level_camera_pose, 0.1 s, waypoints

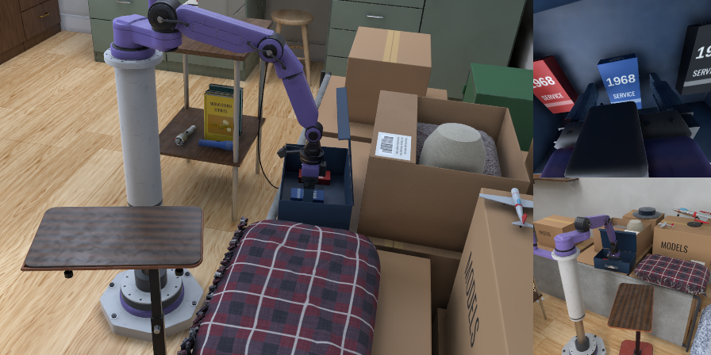R 169 959 1465, 0 100 0, -9 0 -100, 94. Camera 1565, 2 52 85, 100 -5 0
R542740616500600500491500400094

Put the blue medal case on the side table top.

R542740616499600500491500400054
